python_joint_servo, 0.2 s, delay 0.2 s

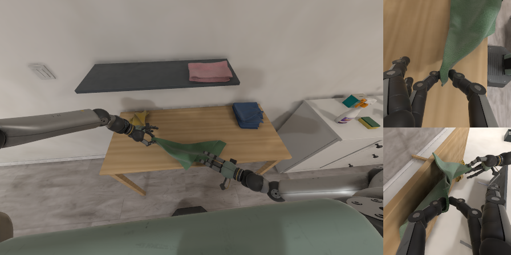R joints 33 67 -106 117 33 1 22, 395 -133 107, 62 71 -35, -3 46 89, 0, tips 0 -10 146, 23 84 143, 0 8 148, -23 78 145. L joints 86 47 -120 89 -30 20 137, 563 177 111, 7 -56 -83, -100 -3 -6, 0, tips 0 10 146, 23 -78 145, 0 -8 148, -23 -78 145. Torso joints 826. Base. Head -6 52. Camera 129 -8 765, 61 -6 -79, -10 -99 0
right.servo_j([0.581, 1.165, -1.847, 2.040, 0.579, 0.026, 0.391])
right.gripper.move(0.000)
right.move_thumb(0.000, -0.010, 0.146)
right.move_index(0.023, 0.084, 0.143)
right.move_middle(0.000, 0.008, 0.148)
right.move_ring(-0.023, 0.078, 0.145)
left.servo_j([1.502, 0.817, -2.092, 1.545, -0.530, 0.349, 2.388])
left.gripper.move(0.000)
left.move_thumb(0.000, 0.010, 0.146)
left.move_index(0.023, -0.078, 0.145)
left.move_middle(0.000, -0.008, 0.148)
left.move_ring(-0.023, -0.078, 0.145)
torso.move(0.826)
base.move(0.000, 0.000, 0.000)
head.move(-0.105, 0.908)

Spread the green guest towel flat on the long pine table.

right.servo_j([0.697, 1.288, -1.779, 2.209, 0.342, -0.145, 0.681])
right.move_thumb(0.000, 0.018, 0.129)
right.move_index(0.023, 0.088, 0.141)
right.move_middle(0.000, -0.033, 0.119)
left.servo_j([1.561, 0.880, -2.067, 1.630, -0.593, 0.365, 2.402])
left.move_thumb(0.000, -0.019, 0.130)
left.move_index(0.023, -0.077, 0.145)
left.move_middle(0.000, 0.033, 0.119)
head.move(-0.103, 0.906)
